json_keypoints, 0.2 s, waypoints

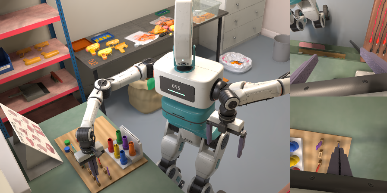R 618 -172 104, 1 0 -100, 96 -27 1, 2. L 289 333 285, 0 0 -100, 0 100 0, 128. Base. Camera 1161 690 1259, -60 -53 -60, -61 79 -9
{"right": {"points": [616.9, -171.8, 223.9, 607.2, -168.6, 103.8, 628.1, -174.6, 103.9]}, "left": {"points": [288.9, 332.7, 404.6, 288.8, 406.7, 284.6, 288.9, 258.7, 284.6]}, "base": [0.0, 0.0, 0.000]}

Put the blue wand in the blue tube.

{"right": {"points": [616.4, -171.9, 241.4, 607.3, -168.9, 121.4, 626.5, -174.3, 121.4]}, "left": {"points": [289.2, 332.8, 404.3, 289.1, 406.8, 284.3, 289.3, 258.8, 284.4]}, "base": [-0.1, 0.0, 0.000]}
